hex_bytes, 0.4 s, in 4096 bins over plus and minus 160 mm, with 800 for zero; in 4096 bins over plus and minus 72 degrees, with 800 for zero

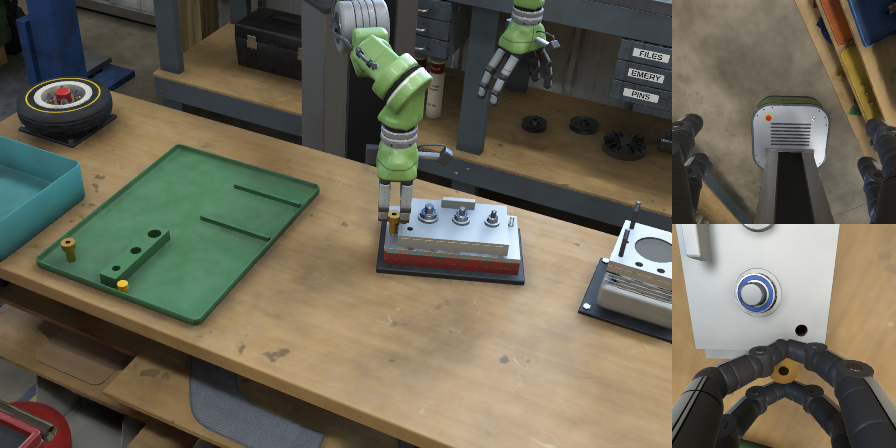R 117 892 1234, 0 100 0, -6 0 -100, 0, tips 20 -2 144, 18 6 147, -18 5 145, -18 -4 145. L 389 849 1629, 0 100 0, -84 0 -54, 126, tips 18 74 147, 18 -74 147, -18 -74 147, -18 74 147. Base. Camera 984, 1 60 80, 100 -2 0

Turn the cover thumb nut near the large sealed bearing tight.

8187F87FE809801832E1480163C8DD800A5596C800A4795C8005B895A7FD8067FE8008008000008008008008008008008008008008008008008047FE7FF
